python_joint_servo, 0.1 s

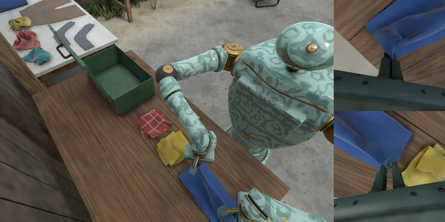R joints 106 19 -104 102 -116 92 15, 459 -39 78, 1 0 -100, 65 -76 1, 13. L joints 100 45 -98 109 116 -99 45, 479 201 71, 0 0 -100, -76 -65 0, 2. Torso joints 255. Base. Camera 729 122 863, -36 -47 -81, -78 62 -2
right.servo_j([1.844, 0.324, -1.810, 1.785, -2.030, 1.610, 0.260])
right.gripper.move(0.013)
left.servo_j([1.739, 0.794, -1.710, 1.909, 2.028, -1.722, 0.789])
left.gripper.move(0.002)
torso.move(0.255)
base.move(0.000, 0.000, 0.000)

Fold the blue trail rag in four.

right.servo_j([1.807, 0.327, -1.825, 1.831, -2.071, 1.586, 0.335])
right.gripper.move(0.007)
left.servo_j([1.700, 0.808, -1.717, 1.943, 1.973, -1.694, 0.786])
left.gripper.move(0.000)
